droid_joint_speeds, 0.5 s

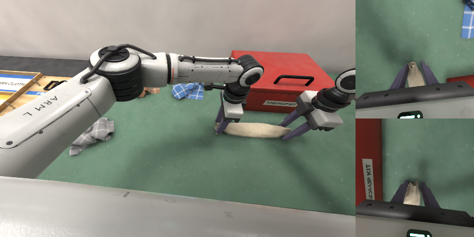R joints 84 71 -92 99 87 -82 -61, 440 -405 819, 1 0 -100, -100 1 -1, 45. L joints 87 -15 -98 59 92 -82 -17, 444 -139 819, 0 0 -100, 100 -2 0, 45. Torso joints 308. Base. Head 6 54. Camera 142 7 1267, 58 6 -81, 10 -99 0

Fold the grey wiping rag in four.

[0.05, 0.12, 0.08, -0.09, 0.19, -0.07, -0.23, 0.65, 0.07, 0.31, 0.09, 0.42, 0.02, 0.05, 0.10, 0.65, 0.001, 0.000, 0.000, 0.000, 0.00, 0.00]
